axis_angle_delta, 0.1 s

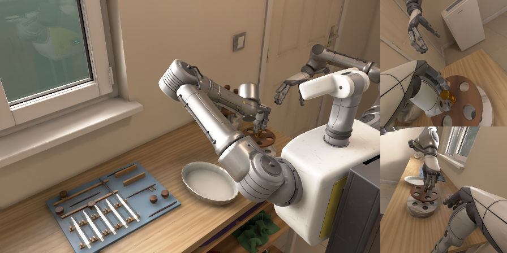R 560 -367 1025, -24 28 -93, 35 92 18, 104, tips 9 -10 133, 25 112 135, 6 113 135, -11 113 131. L 506 -139 987, 0 1 -100, -40 92 1, 19, tips 15 -31 134, 26 -66 135, 6 -67 135, -11 -46 61. Base. Camera -425 741 1799, 73 -42 -54, -50 -86 -1

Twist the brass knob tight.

right position: 0.0 -0.1 0.0; thumb: 0.0 0.0 0.0; index: 0.0 0.0 0.0; middle: 0.0 0.0 0.0; ring: 0.0 0.0 0.0
left position: 0.0 -0.1 -0.1; rotation: -0.05 0.04 -1.00 11.0; gripper: 0.5; thumb: 0.0 -1.3 -0.3; index: -0.1 0.7 -0.2; middle: 0.0 0.7 -0.3; ring: 0.0 -0.1 -0.1
base: 0.0 0.0 0.0
